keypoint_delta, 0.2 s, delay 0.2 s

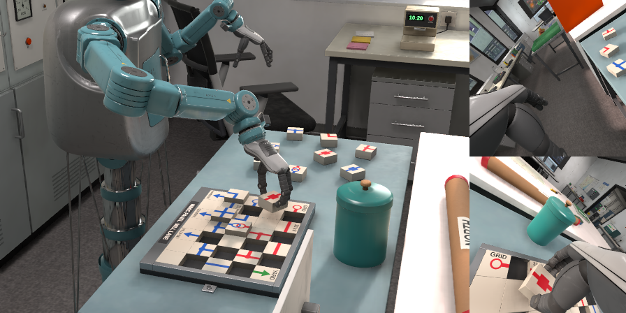R 96 702 1422, 0 100 0, 65 0 -76, 44, tips 15 16 124, 20 75 125, 3 75 125. L 65 607 2261, 0 100 0, -99 0 -14, 96, tips 15 12 123, 21 -106 124, 4 -106 125. Base. Camera 789, 0 39 92, 100 -1 0

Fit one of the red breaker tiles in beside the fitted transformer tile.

R475500430499500479500501524t503534490i500476494m501487496 L500500500500500500500500500 B500500500
